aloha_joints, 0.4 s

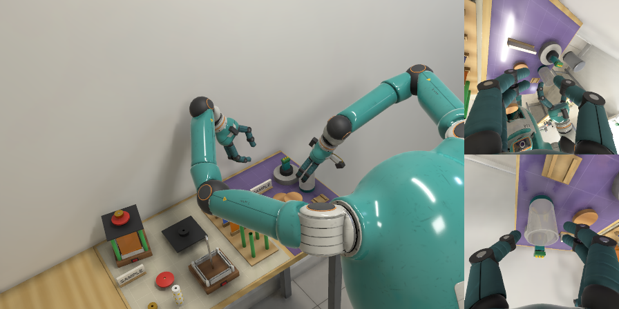R joints 100 52 -82 122 59 -73 -13, 476 -38 85, 42 16 -89, -37 93 -1, 68, tips 0 -43 146, 12 42 147, -12 42 146. L joints 85 43 -32 65 -86 102 -28, 583 122 177, -15 -51 -85, 43 -80 41, 38, tips 0 28 146, 12 -27 146, -12 -27 147. Torso joints 436. Base. Camera -524 705 1161, 71 -34 -62, -50 -86 -11
[1.492, 0.745, -0.553, 1.137, -1.498, 1.777, -0.482, 0.30, 0.000, 0.028, 0.146, 0.012, -0.027, 0.146, -0.012, -0.027, 0.147, 1.748, 0.899, -1.424, 2.128, 1.032, -1.275, -0.232, 0.54, 0.000, -0.043, 0.146, 0.012, 0.042, 0.147, -0.012, 0.042, 0.146, 0.436, 0.000, 0.000, 0.000]

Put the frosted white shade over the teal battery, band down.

[1.492, 0.745, -0.553, 1.136, -1.498, 1.777, -0.482, 0.30, 0.000, 0.028, 0.146, 0.012, -0.026, 0.146, -0.012, -0.027, 0.147, 1.729, 0.885, -1.435, 2.105, 1.006, -1.261, -0.236, 0.54, 0.000, -0.044, 0.145, 0.012, 0.043, 0.147, -0.012, 0.042, 0.146, 0.436, 0.000, 0.000, 0.000]
